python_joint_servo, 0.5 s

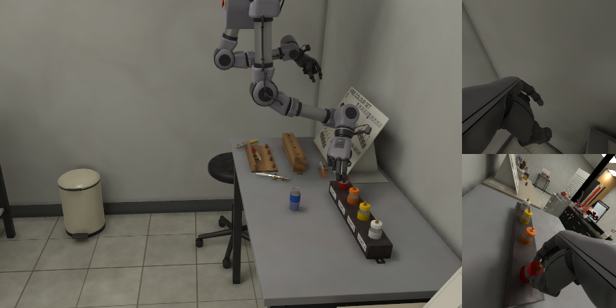R joints -5 3 79 -32 -91 125, 315 -411 89, 6 -7 -100, -48 -87 3, 22, tips 14 28 124, 22 67 126, 5 64 125, -12 43 55, -28 40 51. L joints -23 1 124 -14 -58 63, 389 300 253, 36 -30 -88, -64 -77 0, 28, tips 15 -17 125, 23 -76 126, 5 -43 74, -11 -40 66, -27 -38 59. Torso joints 718. Base. Camera -218 -1799 826, 8 91 -42, 100 -9 1
right.servo_j([-0.082, 0.056, 1.379, -0.567, -1.591, 2.176])
right.gripper.move(0.022)
right.move_thumb(0.014, 0.028, 0.124)
right.move_index(0.022, 0.067, 0.126)
right.move_middle(0.005, 0.064, 0.125)
right.move_ring(-0.012, 0.043, 0.055)
right.move_little(-0.028, 0.040, 0.051)
left.servo_j([-0.399, 0.022, 2.164, -0.251, -1.019, 1.104])
left.gripper.move(0.028)
left.move_thumb(0.015, -0.017, 0.125)
left.move_index(0.023, -0.076, 0.126)
left.move_middle(0.005, -0.043, 0.074)
left.move_ring(-0.011, -0.040, 0.066)
left.move_little(-0.027, -0.038, 0.059)
torso.move(0.718)
base.move(0.000, 0.000, 0.000)

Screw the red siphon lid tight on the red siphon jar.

right.servo_j([-0.025, 0.100, 1.351, -0.452, -1.660, 2.123])
right.gripper.move(0.009)
right.move_thumb(0.013, 0.028, 0.124)
right.move_index(0.022, 0.068, 0.126)
right.move_middle(0.005, 0.064, 0.126)
right.move_little(-0.027, 0.039, 0.051)
left.servo_j([-0.399, 0.024, 2.165, -0.250, -1.020, 1.104])
left.move_middle(0.005, -0.043, 0.073)
left.move_ring(-0.011, -0.041, 0.066)
